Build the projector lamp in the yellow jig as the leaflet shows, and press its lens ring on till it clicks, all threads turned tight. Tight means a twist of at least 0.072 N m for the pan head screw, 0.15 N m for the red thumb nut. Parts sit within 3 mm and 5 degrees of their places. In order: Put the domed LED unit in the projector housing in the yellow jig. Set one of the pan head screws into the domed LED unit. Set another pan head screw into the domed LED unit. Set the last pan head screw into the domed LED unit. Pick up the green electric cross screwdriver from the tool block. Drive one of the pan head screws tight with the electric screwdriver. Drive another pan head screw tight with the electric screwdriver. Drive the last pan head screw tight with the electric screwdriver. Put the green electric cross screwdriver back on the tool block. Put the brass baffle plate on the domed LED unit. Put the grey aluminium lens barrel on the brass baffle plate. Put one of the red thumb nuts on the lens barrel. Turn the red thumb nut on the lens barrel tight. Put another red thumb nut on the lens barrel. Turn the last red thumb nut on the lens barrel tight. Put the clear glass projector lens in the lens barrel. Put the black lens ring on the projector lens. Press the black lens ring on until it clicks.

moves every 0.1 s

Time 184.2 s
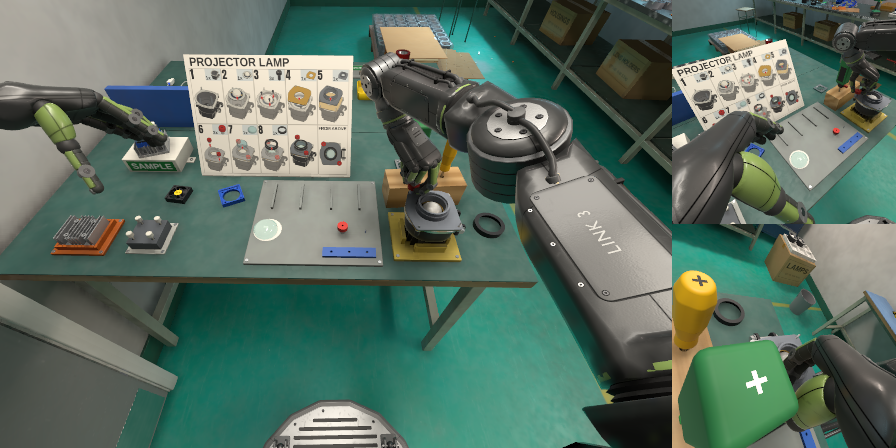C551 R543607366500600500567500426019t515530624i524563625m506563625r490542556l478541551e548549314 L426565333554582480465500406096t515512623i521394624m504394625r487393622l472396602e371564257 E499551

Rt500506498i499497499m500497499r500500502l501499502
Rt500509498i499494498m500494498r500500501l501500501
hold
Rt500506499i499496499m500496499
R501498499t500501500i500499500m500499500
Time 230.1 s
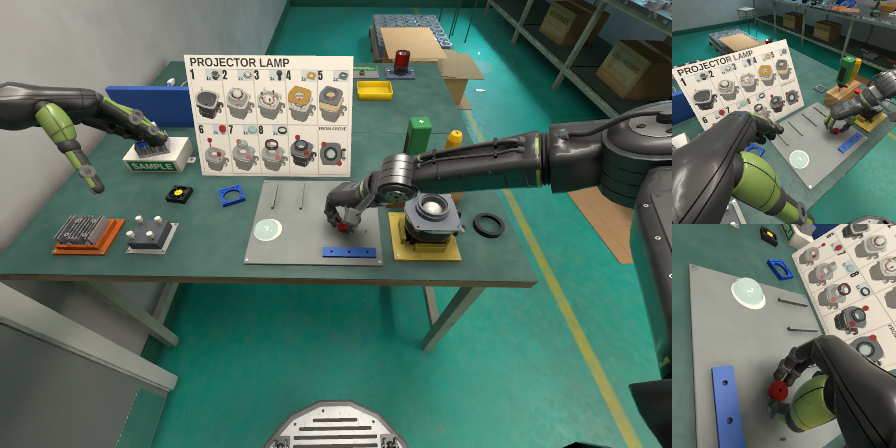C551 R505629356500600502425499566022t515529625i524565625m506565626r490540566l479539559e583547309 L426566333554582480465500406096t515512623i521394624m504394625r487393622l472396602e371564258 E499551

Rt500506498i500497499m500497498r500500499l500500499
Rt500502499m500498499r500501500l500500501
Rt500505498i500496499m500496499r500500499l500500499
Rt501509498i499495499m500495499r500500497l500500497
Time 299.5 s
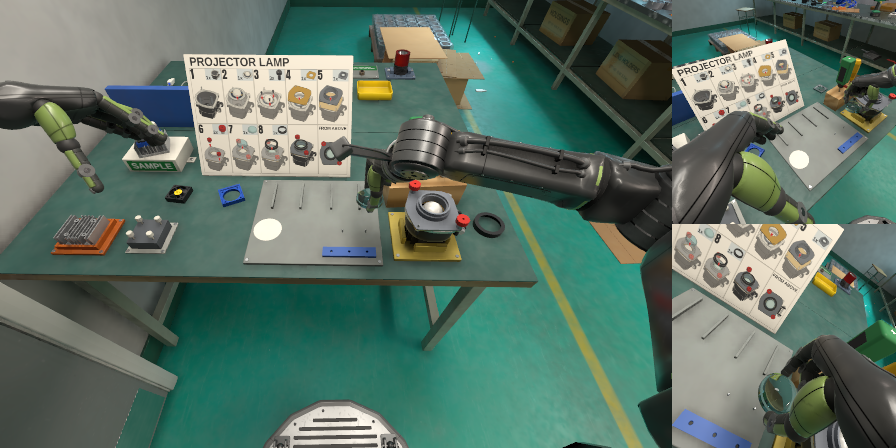C551 R520604355487599502499498600031t515514624i515575625m506545565r490542558l478541552e599560300 L426565333554582480465500406096t515512623i521394624m504394625r487393622l472396602e371564258 E499551

R551492499499500500500e536491473
R551496499499500501500
R549498498499500501500
R546500498
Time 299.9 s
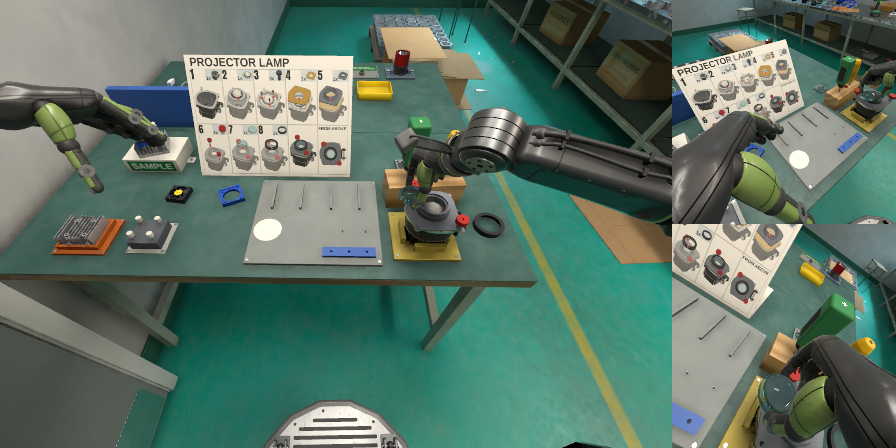C551 R542602355486599500499500600031t515514624i515575625m506545565r490542558l478541552e614557288 L425565333554582480465500406096t515512623i521394624m504394625r487393622l472396602e370564258 E499551

R536501499499500500500
R522505499
R510506499
R503504499
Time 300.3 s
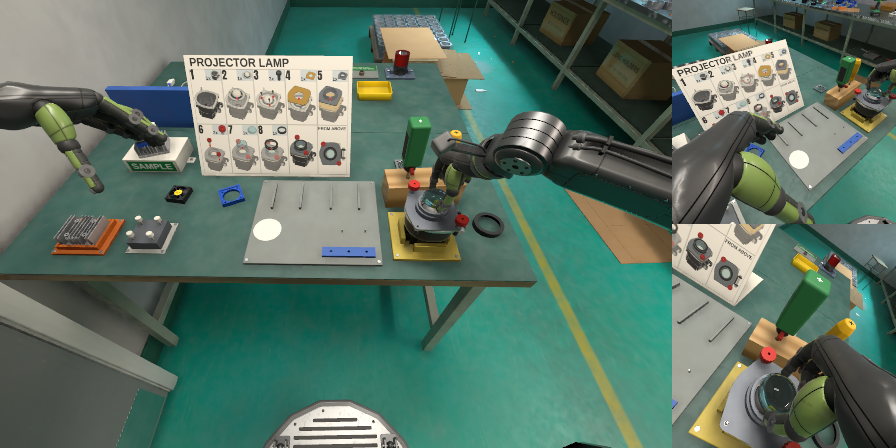C551 R552604355486599499499500600031t515514624i515575625m506545565r490542558l478541552e619558281 L425565334554582480465500406096t515512623i521394624m504394625r487393622l472396602e370564258 E499551

hold
hold
hold
R500500497503500500500
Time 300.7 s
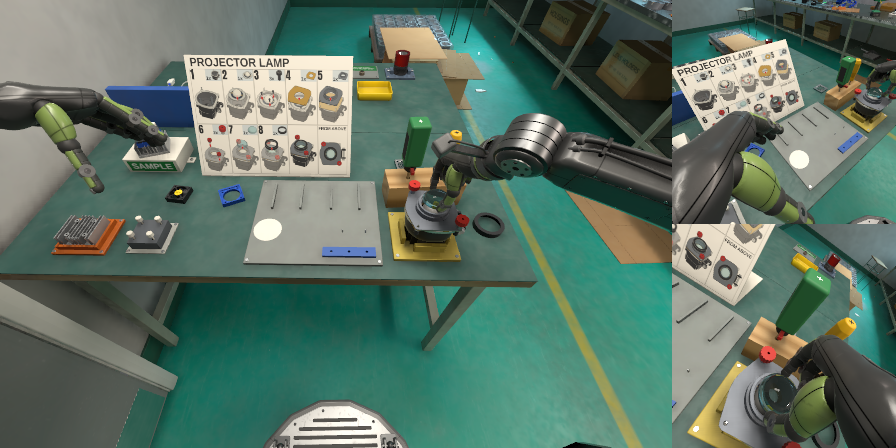C551 R552604355486599500499500600031t515514624i515575625m506545565r490542558l478541552e619558281 L425565334554582480465500406096t515512623i521394624m504394625r487393622l472396602e371564258 E499551

R499500496506500500500
R499500495508500500500
R498499495508500500500
Rt501507500i501493499
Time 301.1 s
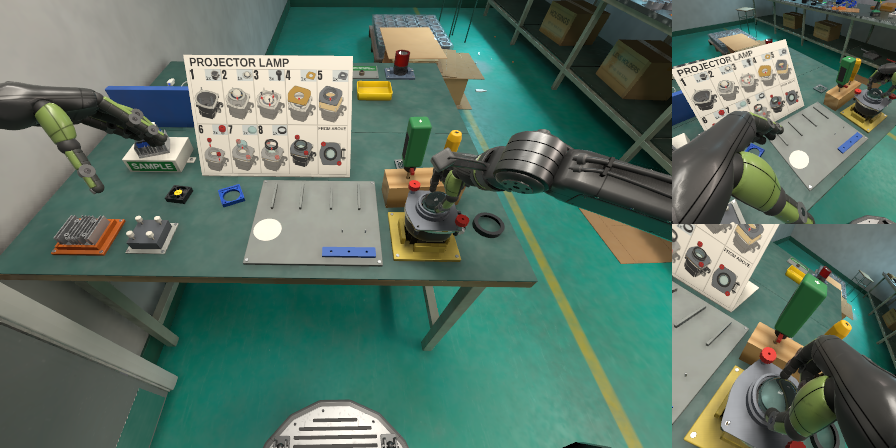C551 R552604354486599510499490599025t515519624i515572625m506545565r490542558l478541552e621559278 L425565334554582480465500406096t515512623i521394624m504394625r487393622l472396602e370564258 E499551

hold
R500500499i501493499
Rt500505499
R500500499500500501500t500506499i500493499
R501500499501500503500
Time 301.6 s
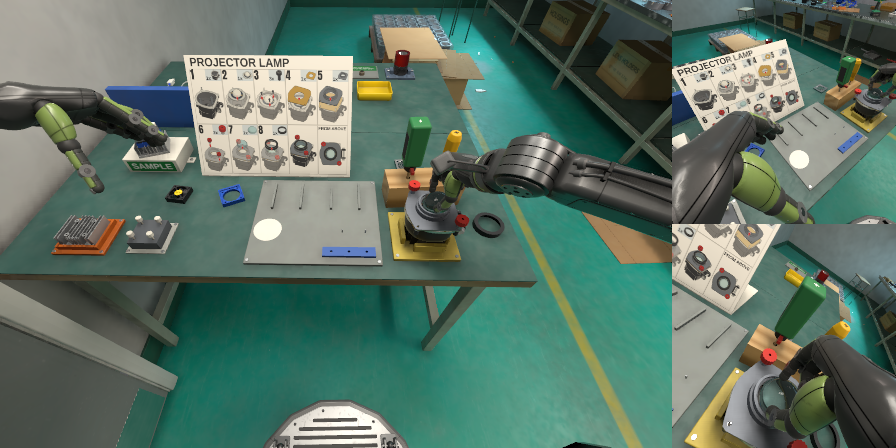C551 R551604353485598511499489599021t515521624i515569625m506545565r490542558l478541552e621559278 L425565334554582480465500406096t515512623i521394624m504394625r487393622l472396602e371564258 E499551

R502500498502500504500
R502500498502500505500
R502500499501500505500
R502500499501500505500
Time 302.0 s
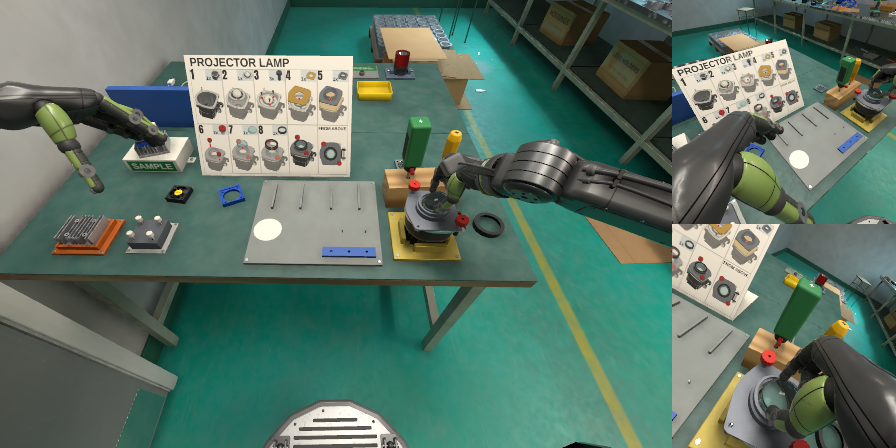C551 R552604353479597514500486599021t515521624i515569625m506545564r490542558l478541552e623560275 L425565334554582480465500406096t515512623i521394624m504394625r487393622l472396602e371564258 E499551

R502499499502500505500
R502499499502500505500
R502500499502501505500t501507499i501493499
R502501499501501504500
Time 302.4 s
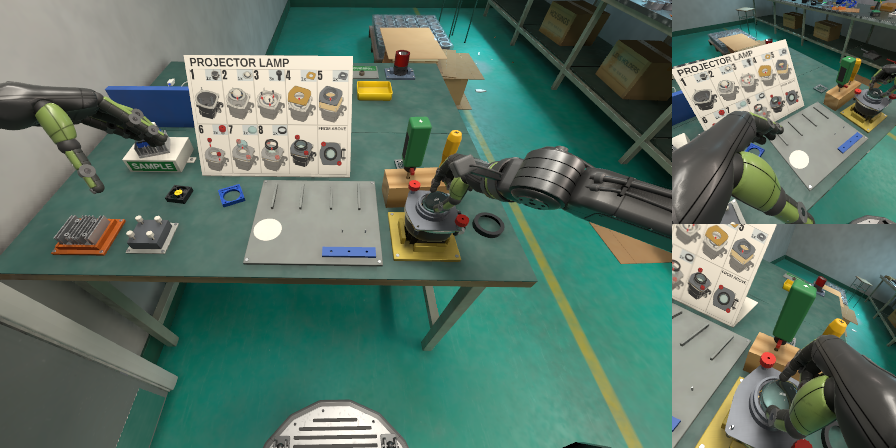C551 R552604353472594516502483599021t515521624i515568625m506545564r490542558l478541552e624560272 L425565334554582480465500406096t515512623i521394624m504394625r487393622l472396602e371564258 E499551

R502502499501500503500
hold
R501502499
hold
hold
R500502499
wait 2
R500502499
R499502499
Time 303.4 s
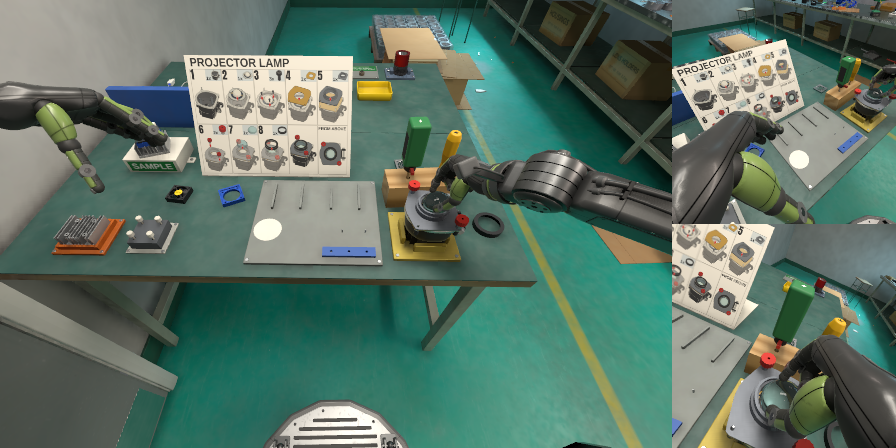C551 R552604354470594517502482598020t515521624i515568625m506545564r490542558l478541552e625561271 L425565334554582480465500406096t515512623i521394624m504394625r487393622l472396602e371564259 E499551

hold
hold
R500501499
R500499499
R500498499
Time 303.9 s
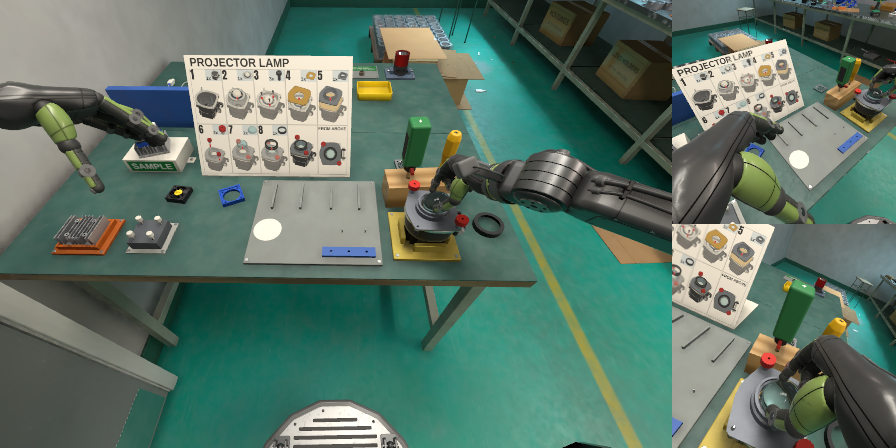C551 R552604353470594517502483598020t515521624i515568625m506545564r490542558l478541552e625561271 L425565334554582480465500406096t515512623i521394624m504394625r487393622l472396602e371564258 E499551

R500497499
R500497499
R500497499500500500500
Rt500506499i501495499
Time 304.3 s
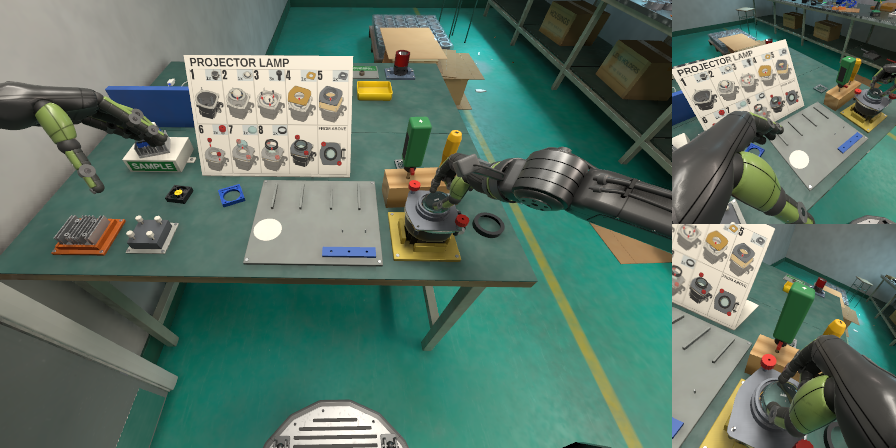C551 R551603353470594517502483599014t516525623i516565625m506545564r490542558l478541552e625561272 L425565334554582480465500406096t515512623i521394624m504394625r487393622l472396602e371564258 E499551

Ri500495499
Ri500496499
Rt499501500i500499500m500500502r500500501l501500501
R501498499t499498501i500505501m500501504r500499504l501499504
R503493500499500501500t499495501i499508501m500499505r501497505l501498506
R506489500497500501500m500499508r500499506
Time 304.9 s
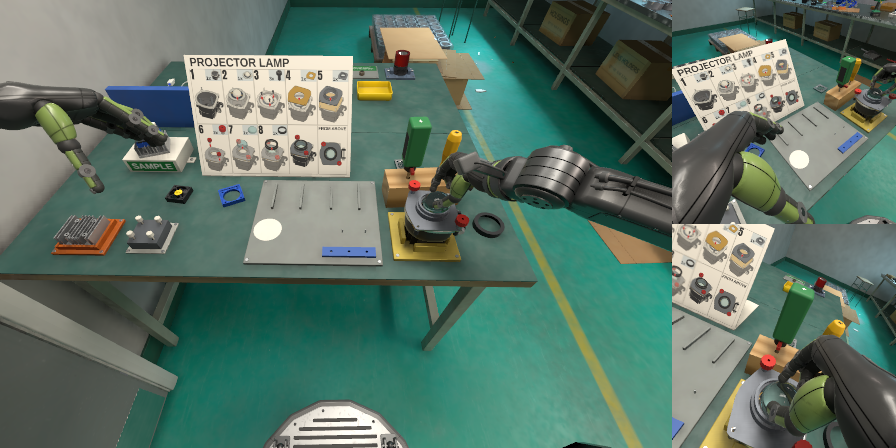C551 R552602353470594516502484599017t516524624i516568625m506545568r490540561l479540556e625560271 L425565334554582480465500406096t515512623i521394624m504394625r487393622l472396602e371564258 E499551

R514491500494501502500i499504500m500499506r500500504l500499504e503490496
R520495500492502504500m500499503r500501503l500500502e505491492
R521497501491502505500m500500502l500500501e505493492
R518498500492502504500r500500501
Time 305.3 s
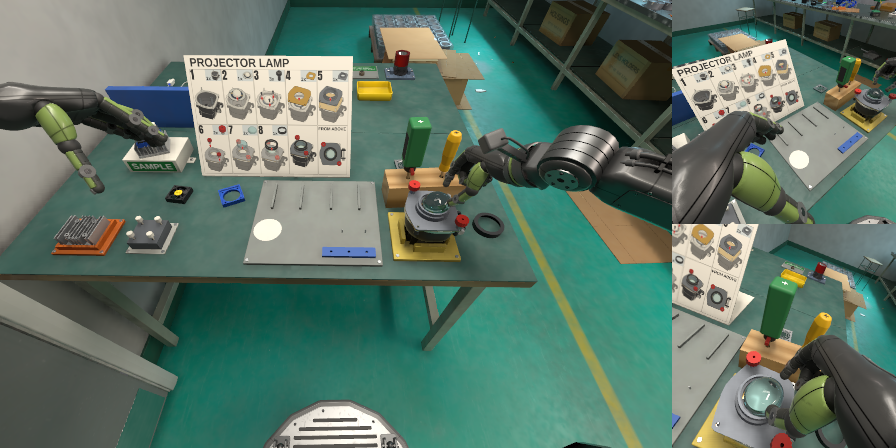C551 R559600353465593507504495600021t515521624i515572625m506543573r490540566l479539559e626557269 L425566334554582480465500406096t515512623i521394624m504394625r487393622l472396602e370564258 E499551

R511498500495501502500
hold
hold
hold
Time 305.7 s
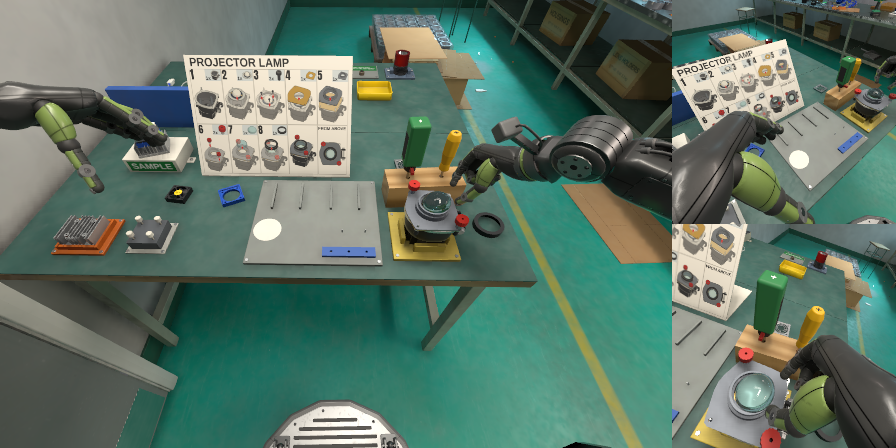C551 R561599353463593503505499600022t515521624i515572625m506543574r490540566l479539559e626556268 L425565334554582480465500406096t515512623i521394624m504394625r487393622l472396602e370564258 E499551

hold
hold
R500500499
R499500499
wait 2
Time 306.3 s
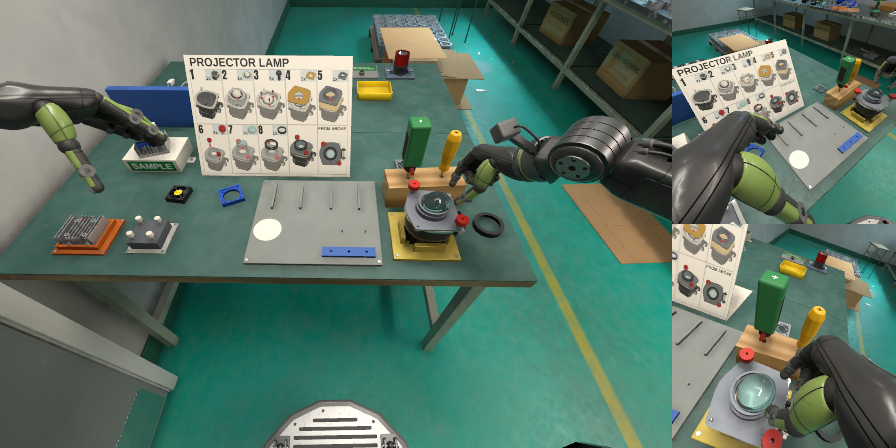C551 R561600353463593503505499600022t515521624i515572625m506543574r490540566l479539559e626556268 L425565334554582480465500406096t515512623i521394624m504394625r487393622l472396602e370564258 E499551

hold
R501501499t500512500i501488500
R501503498t501514497i502486497m500500499r500500499l500500499
R501503498501500500500t500503500i500496500m500501500r499500500l500499500
R500503499t500502500i500497500r500500501
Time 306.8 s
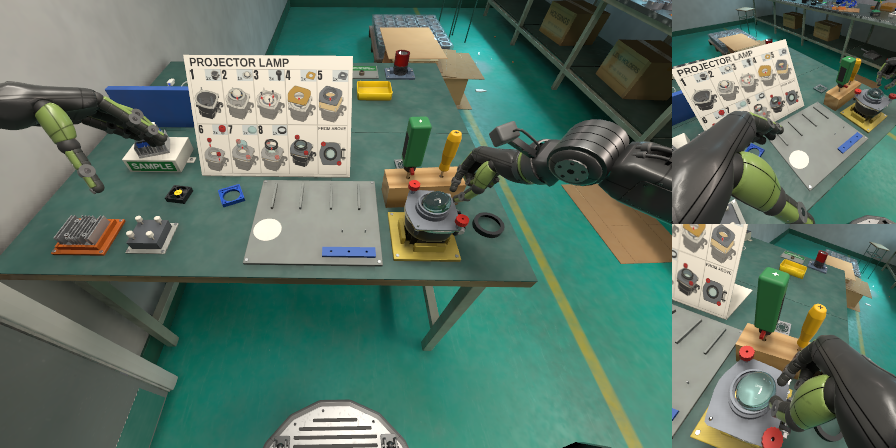C551 R561601353463593503505499600005t516532623i516561624m506543574r490540565l478539559e627556268 L425565334554582480465500406096t515512623i521394624m504394625r487393622l472396602e370564258 E499551

R500503499t499499501i499500501r500500501l500500501
R500503499t500502500i500497500
Rt500505499i500494499
R500501499t503525490i505475489m500500497r500500497l501500498
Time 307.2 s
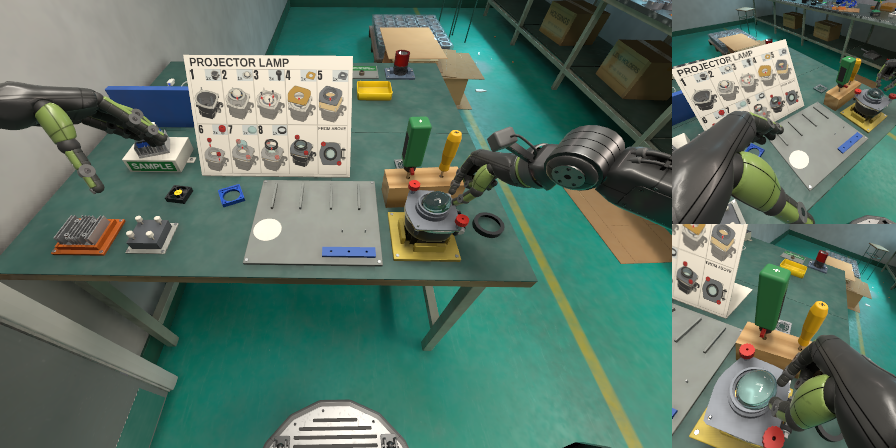C551 R561602353463593504505498600005t515532624i516560625m506544574r490540566l478539560e627557268 L425565334554582480465500406096t515512623i521394624m504394625r487393622l472396602e370564258 E499551

R500501499t500501500i500501500m500499500r500500499l501500500
R500501499t501509497i502492497m500499499r500500499l501500499
R500501499t499491503i498509503m500500501r500500501l500500501
R500501499t500500501i500499500l500501500
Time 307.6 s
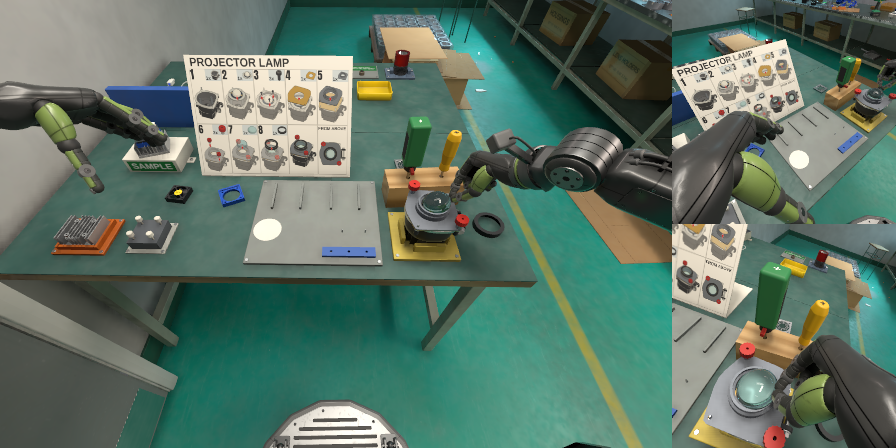C551 R561603353463593504505498600000t516539622i517552623m506543573r490540565l479539559e626557268 L425565334554582480465500406096t515512623i521394624m504394625r487393622l472396602e370564258 E499551

R501501499t499494502i498508502m500500501r500500501l500500501
R501501499
R500501499
R499501499
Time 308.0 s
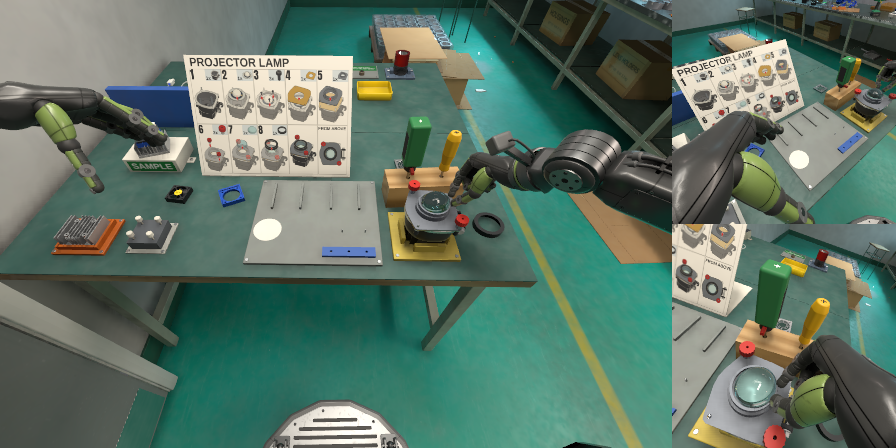C551 R561604353463593504505498600003t515534624i516560625m506543574r490540566l479539560e626557268 L425565334554582480465500406096t515512623i521394624m504394625r487393622l472396602e370564258 E499551

R499501499
R499500499
R499500499
Ri500501501
Rt500503499i500498499l500500499
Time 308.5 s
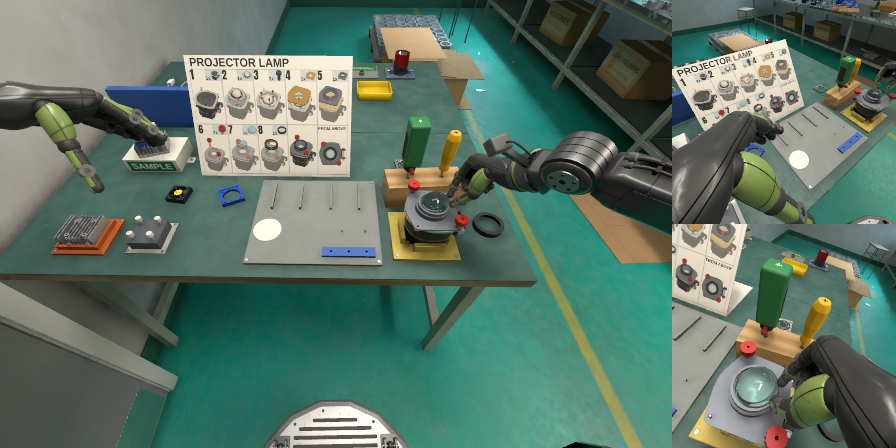C551 R560604353463593504505498600003t515534624i516560625m506543574r490540566l479539560e626558268 L425565334554582480465500406096t515512623i521394624m504394625r487393622l472396602e370564258 E499551

Rt501507498i501494498m500500497r500500498l500500498
Rr500500497l501500497
Rm500500497r500500497
R498500498m500500497r500500497l500501498
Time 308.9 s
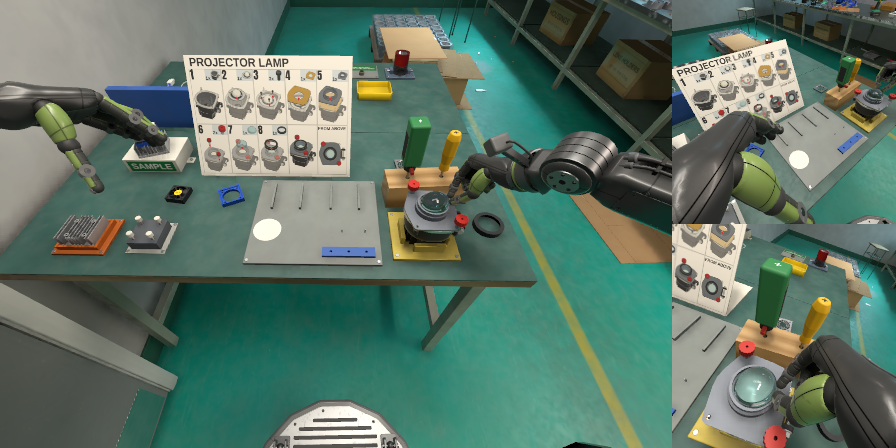C551 R561605353463593504506498600000t515539622i516557624m506544571r490540563l479539557e626558268 L425565334554582480465500406096t515512623i521394624m504394625r487393622l472396602e370564258 E499551

Rr500501498
R497500498
R497501498
Rm500500499l501500499
R496501498t501500500r500500499
hold
Rm500500499
hold
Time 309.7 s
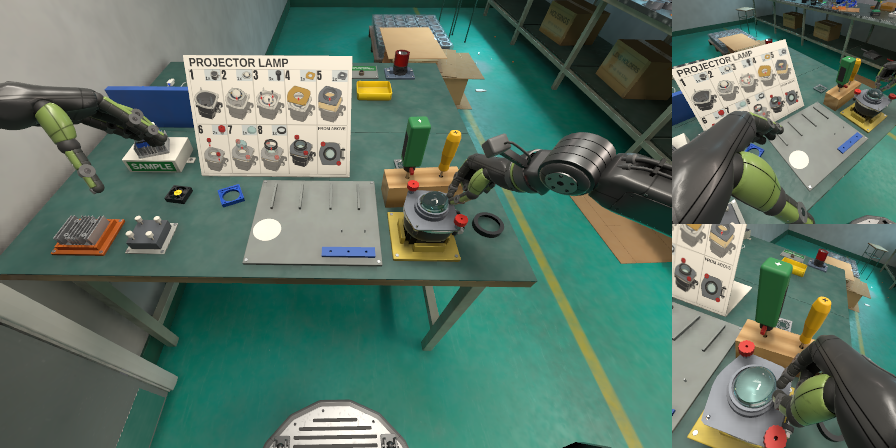C551 R560605353464593504506498600000t515540622i516557624m507544568r490541561l479540555e626558268 L425565334554582480465500406096t515512623i521394624m504394625r487393622l472396602e370564258 E499551

R497500498
R499499498m500500499r500501499l500500499
R500498498
R500496498m500500498r500501498
R500494498l500501499
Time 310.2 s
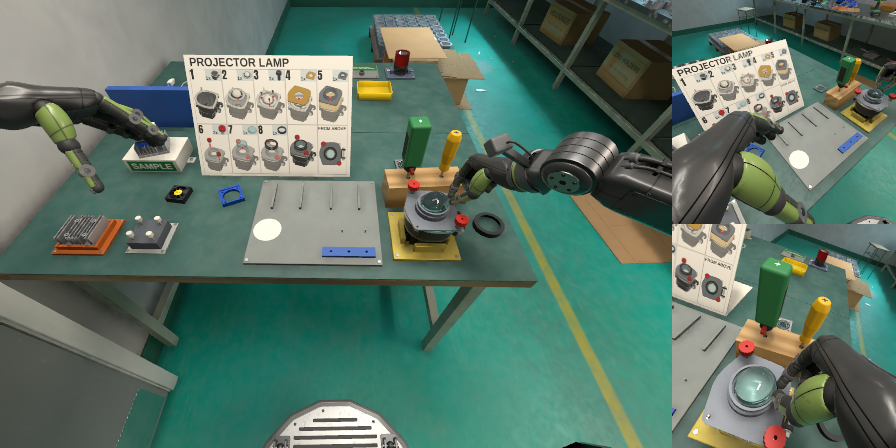C551 R561604353463593504506498600000t516540622i516557624m507544567r490542560l479540554e626558268 L425565334554582480465500406096t515512623i521394624m504394625r487393622l472396602e370564258 E499551

R499493498
R499494498t500501500m500500499l500501499
R500496499m500500498r499501499l500500499
Rr499501498l500500499
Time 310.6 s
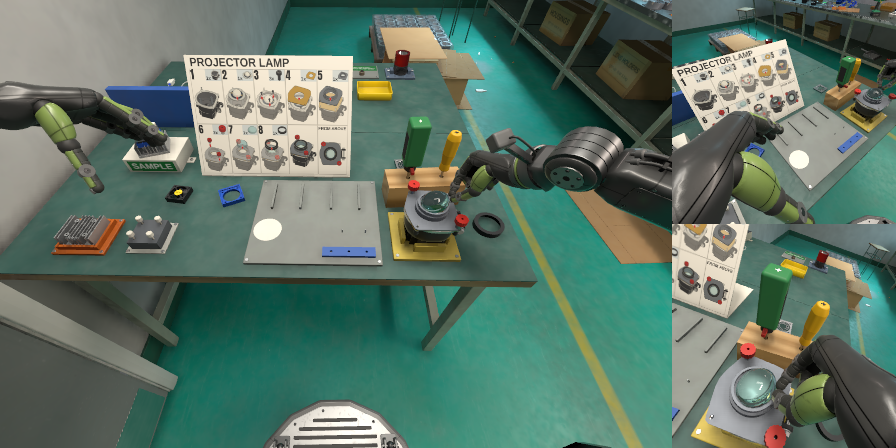C551 R560602353463593504505498600000t516540622i517554623m507544566r490542559l478541553e626557268 L425565334554582480465500406096t515512623i521394624m504394625r487393622l472396602e370564258 E499551

hold
R500499499r500500499
Rt499498502i499502502m499499510r500498509l501498507
Rt499499502
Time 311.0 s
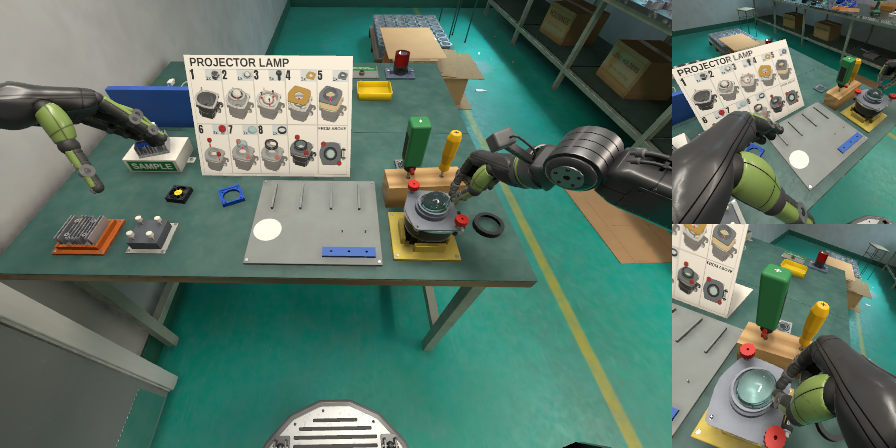C551 R560602353463593504505498600000t516540623i516555624m507543566r490542559l478540554e626557268 L425565334554582480465500406096t515512623i521394624m504394625r487393622l472396602e370564258 E499551

Ri500500502
Rt500503501i500497501m500501502
Rt500504500i501495500
R500500499t500502499i500497499
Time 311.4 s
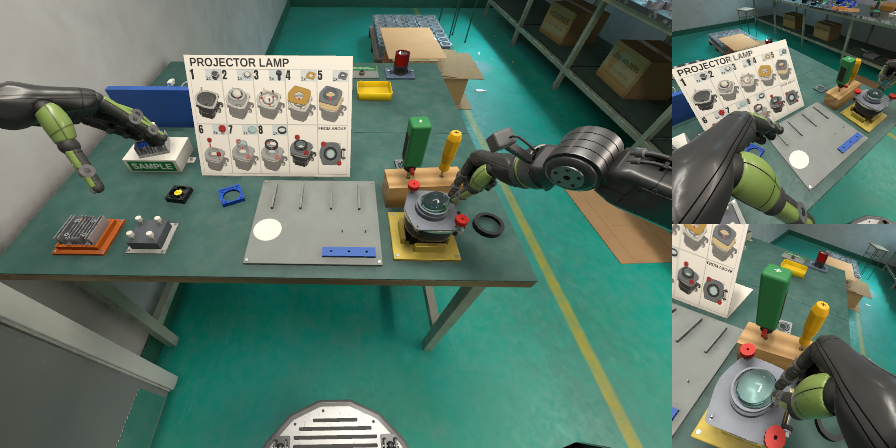C551 R560602353463593504505498600000t515541625i516554626m506543574r490541566l479539559e626557268 L425565334554582480465500406096t515512623i521394624m504394625r487393622l472396602e370564258 E499551

R499501500t500507498i501492498m500500498r500500498l500500499
Ri501492497m500500497r500500497l501500497
Rt501505499i501494498m500500497
Rm500500497r500500497l501500497
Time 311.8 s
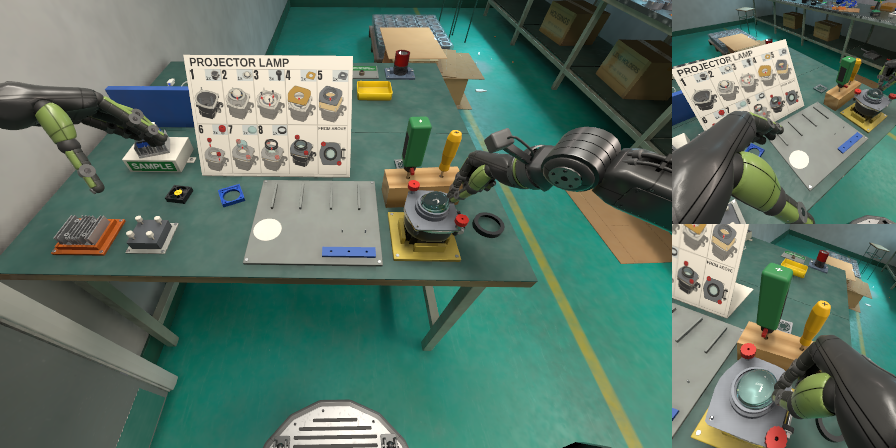C551 R560603353463593503505498600000t515541625i516552626m506544571r490541564l479539557e626557268 L425565334554582480465500406096t515512623i521394624m504394625r487393622l472396602e370564258 E499551

Rm500500497r500500497l500501498
R501500499r500501498
Rt500504498i501496498
R502501499t500505498i501495498
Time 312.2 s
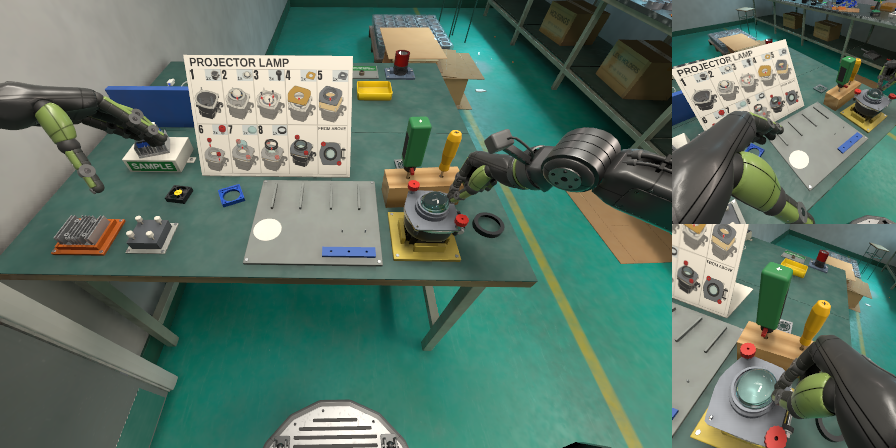C551 R560603353463593504505498600000t515541624i517553625m506544569r490541561l479540555e626557268 L425565334554582480465500406096t515512623i521394624m504394625r487393622l472396602e370564258 E499551

Rt500508497i501492497m500500498r500500498l500500499
R501501499t501508498m500500497r500501497l500501498
Ri501492498
R500501500m500501498r500501498
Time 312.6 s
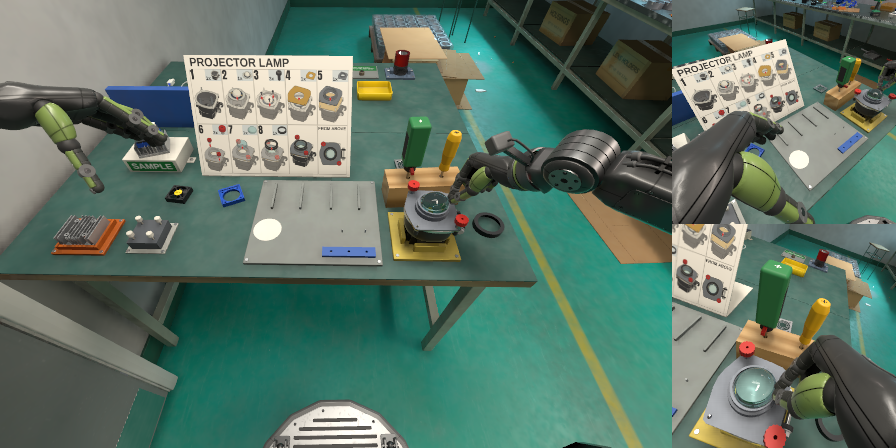C551 R561604353463593504505498600000t515542624i516553626m506544566r490542559l478541553e626558268 L425565334554582480465500406096t515512623i521394624m504394625r487393622l472396602e370564258 E499551

Rl500500499
R500500499
hold
hold
Rm500500499
R500501499
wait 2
R500502499i501492497
R500503498
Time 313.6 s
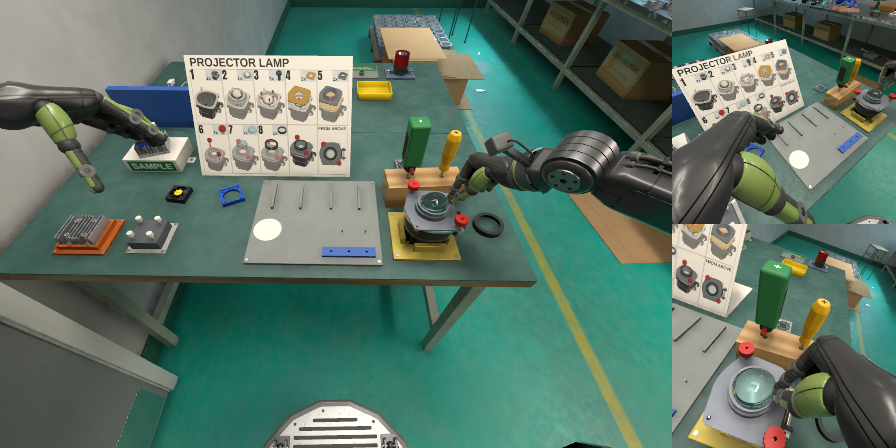C551 R561604354463593504505498600000t515542625i516552626m506545564r490542558l478541552e626558268 L425565334554582480465500406096t515512623i521394624m504394625r487393622l472396602e370564258 E499551

R500503498
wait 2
R500500498t501504498i501496498m500500501
R501497498t500488501i499512501m500499505r500499503l501499502
R501495498t500470501i498529501m500498507r500499504l501499505
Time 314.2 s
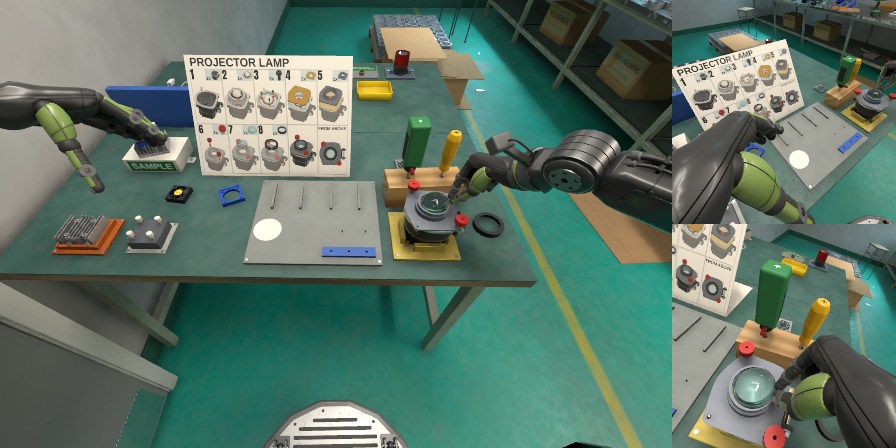C551 R561604353463593503505498600000t515537625i516557626m506544567r490542559l478540553e626558268 L425565334554582480465500406096t515512623i521394624m504394625r487393622l472396602e371564258 E499551

R500492499t500465500i498534500m500500504l500499504
R499491499500501499500m500500502
R498492499499503498500m500500504r500500502l500500502
R497494499499505496500
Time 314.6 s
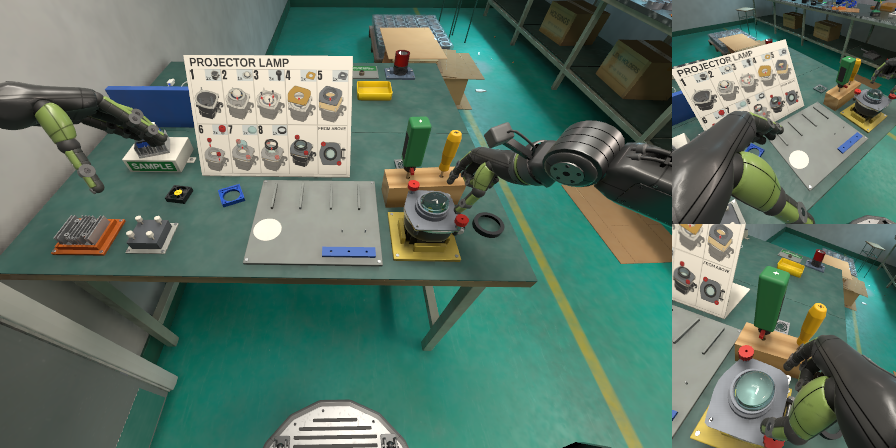C551 R560601353465594504508499600044t515506624i514588626m506543572r490541563l478539557e626557269 L425565334554582480465500406096t515512623i521394624m504394625r487393622l472396602e370564258 E499551

R496496499499507495500m500500503r500500502
R494497499499508495500r500500502l501500502
R494498499499508495500
R494498499499507495500
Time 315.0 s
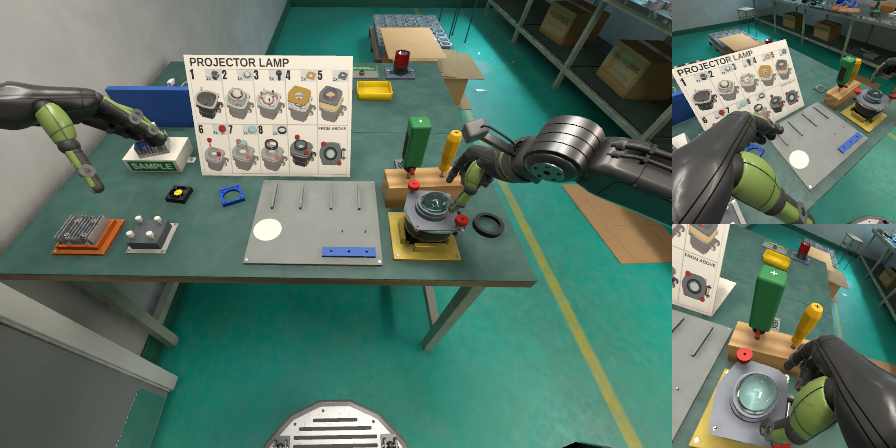C551 R558600353473596506520500598045t515505624i514588626m506543574r490541565l479539559e624557273 L425565334554582480465500406096t515512623i521394624m504394625r487393622l472396602e370564258 E499551

R495498499499507495500r500499501
R495498499499507495500
R494498499499508495500
R494499499499508494500
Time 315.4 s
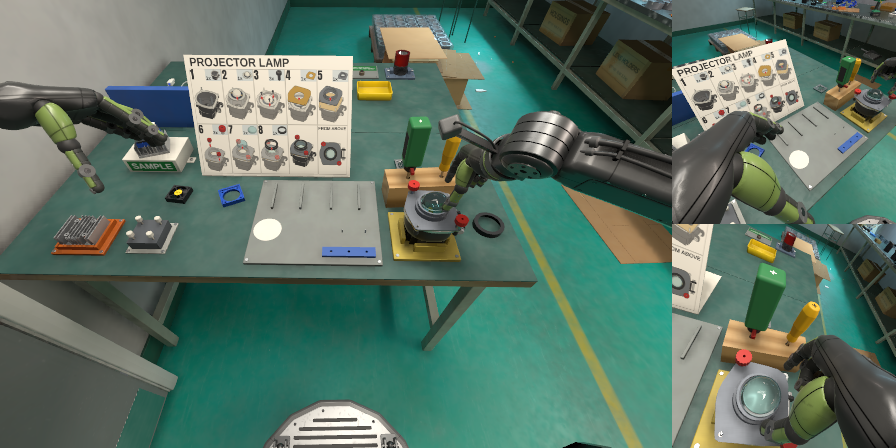C551 R556600353481598506531500595045t515505624i514588626m506543574r490540566l479539560e620557279 L425565334554582480465500406096t515512623i521394624m504394625r487393622l472396602e370564258 E499551

R494499499499507494500
R494499499498507495500
R495499499499507495500
R496501499499507496500
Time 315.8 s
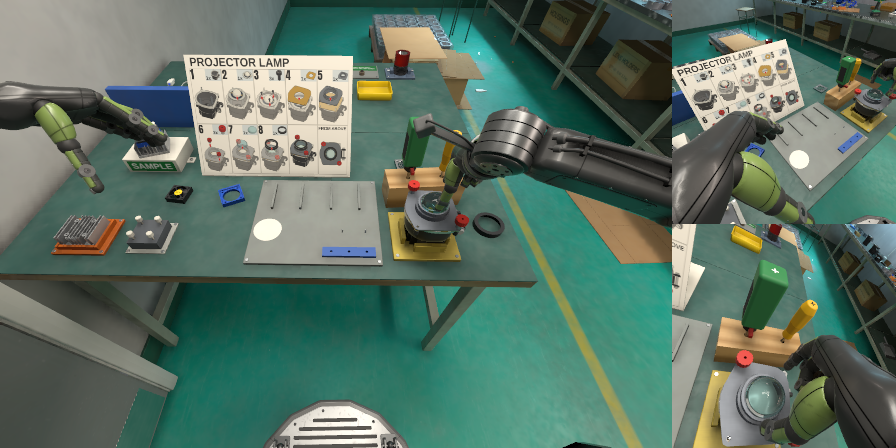C551 R554600353489599506540499591045t515505624i514588626m506543574r490540566l479539560e615557286 L425565334554582480465500406096t515512623i521394624m504394625r487393622l472396602e371564258 E499551

R496503499499506496500
R498504499
R500504499
R501504499
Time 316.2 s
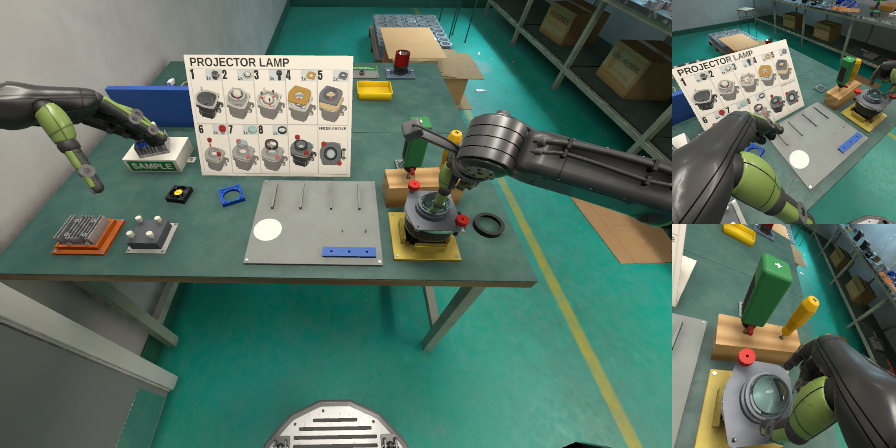C551 R553602353492600505544499590045t515505624i514588626m506543574r490540566l479539560e613557289 L425565333554582480465500406096t515512623i521394624m504394625r487393622l472396602e371564258 E499551

R501503499
hold
R501500499
hold
hold
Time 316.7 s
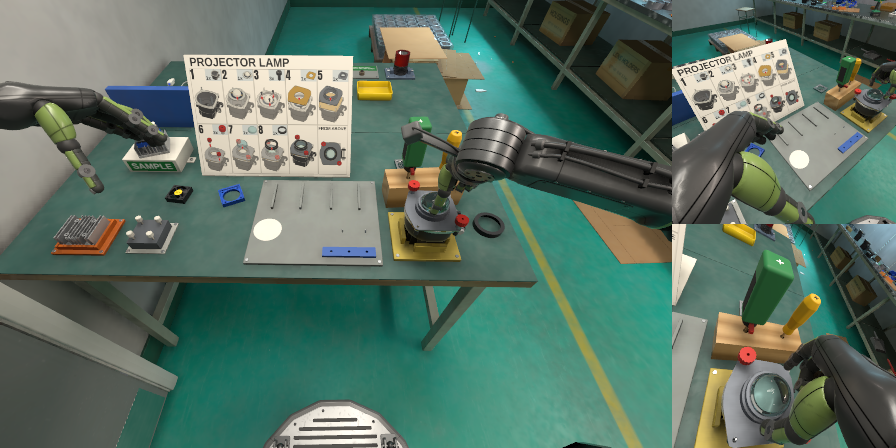C551 R553603353492600505544499590045t515505624i514588626m506543574r490540566l479539560e613558289 L425565333554582480465500406096t515512623i521394624m504394625r487393622l472396602e371564258 E499551

R500502499e501497500
R500505499t501505500i501496500m500500499r500500499l500500499
R501505499t500503500i500497500m500500501r500500501l500499500
R501504499t500505500i500496500m500500499r500500499l500500499
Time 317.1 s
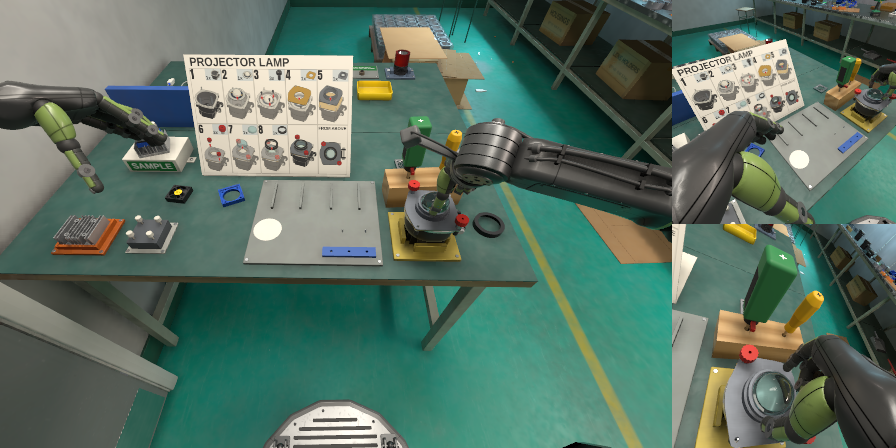C551 R553605353492600506544498590041t515508624i515585626m506543574r490540566l479539559e613557289 L425565334554582480465500406096t515512623i521394624m504394625r487393622l472396602e371564258 E499551

R501503499t499500500i500500499m500500501r500500501l500500501
R500502499t500499500i500501500
R500501499t500499500
hold
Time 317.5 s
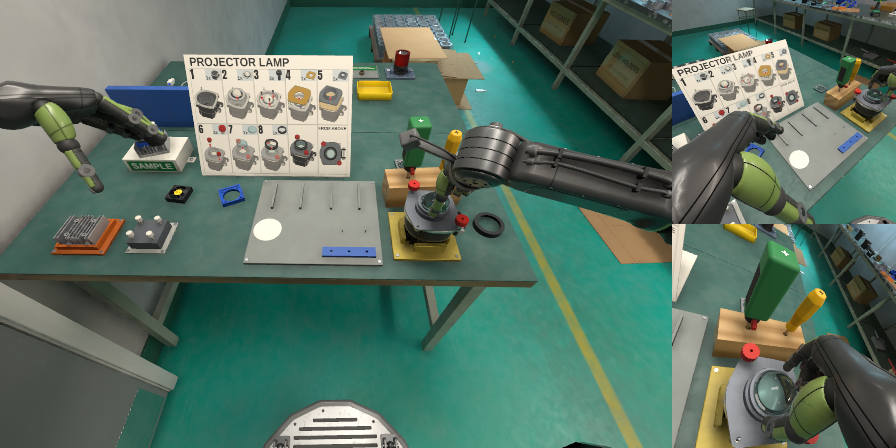C551 R553606353492600505544499590041t515509624i515586625m506543575r490540566l479539560e612558289 L425565334554582480465500406096t515512623i521394624m504394625r487393622l472396602e371564258 E499551

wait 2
Rt500505500i500496500
hold
Rt500505500i500496500
Rt500504500i500495500
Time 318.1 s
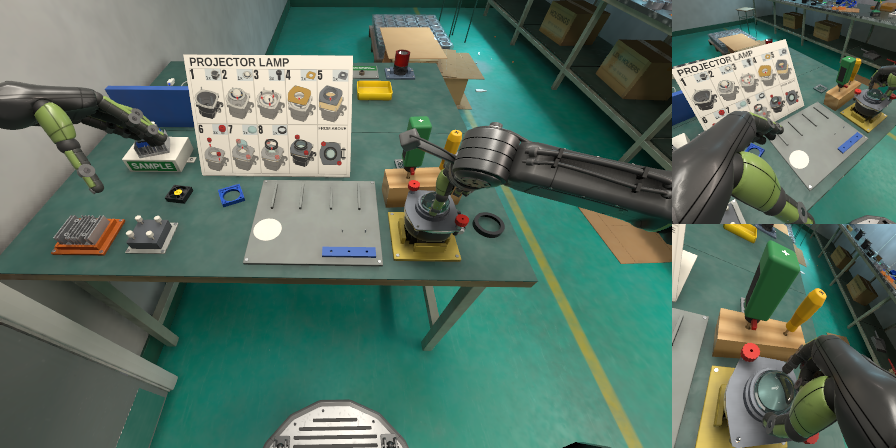C551 R553606353492600505544499590035t515513624i515582626m506543575r490540566l479539560e612558289 L425565334554582480465500406096t515512623i521394624m504394625r487393622l472396602e371564258 E499551

Ri500495500
Rt500499500i500499500
Rt501504500i501496500m500500498r500500499l500500499
Rt501507499i501493499m500500497r500500497l501500497
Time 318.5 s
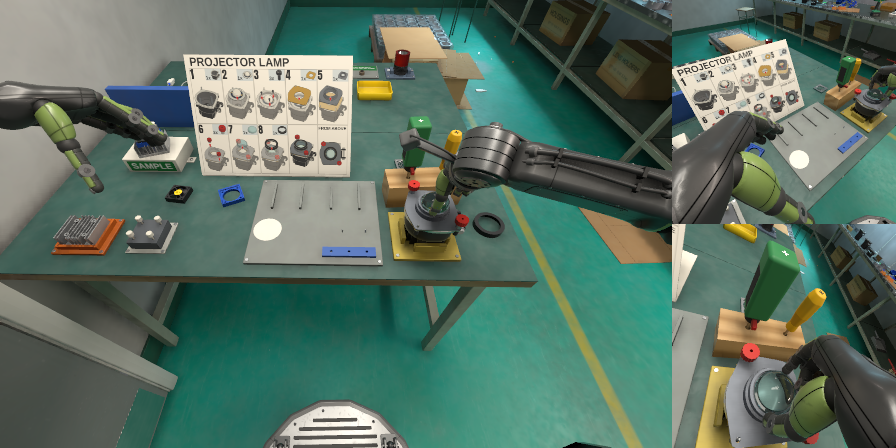C551 R553606353492600505544499590034t515513624i515580626m506543574r490540566l478539560e612558289 L425565334554582480465500406096t515512623i521394624m504394625r487393622l472396602e371564258 E499551

Rm500500497
Rt500508499i500492499m500500497r500500497l501500497
Rm500500497r500500497l500500497
Rm500500497r500500497
